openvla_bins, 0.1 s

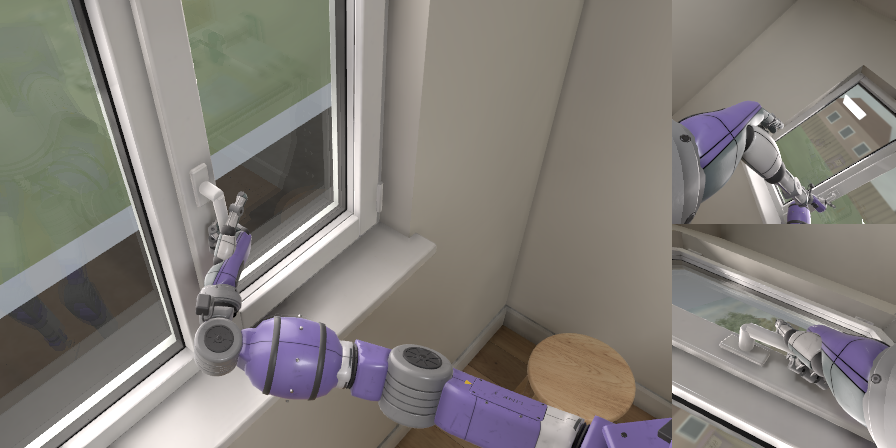R -214 -19 1036, -64 -70 31, 75 -50 43, 0, tips 64 97 78, 23 43 58, 5 43 53, -13 42 49. L 137 338 407, -40 -62 68, 92 -27 29, 96, tips 15 12 123, 21 -106 124, 4 -106 125, -13 -107 122. Camera 2055, -2 -72 -70

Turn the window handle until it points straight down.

129 129 129 131 129 126 0 128 128 128 128 128 128 128 127 128 128 127 129 128 128 128 128 128 128 255 128 128 128 128 128 128 128 128 128 128 128 128
